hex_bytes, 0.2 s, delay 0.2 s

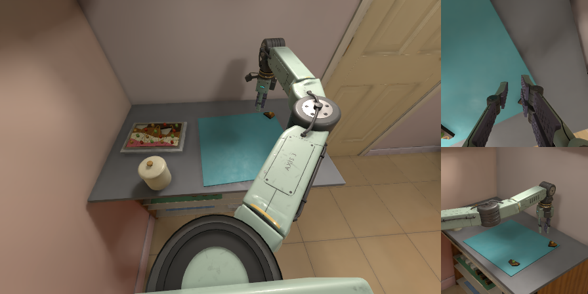R 187 464 639, 0 100 0, 38 0 93, 23. Base. Camera 541, 0 77 64, 100 0 0

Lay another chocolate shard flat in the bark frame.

73282E8567F18046CFCF6800800800
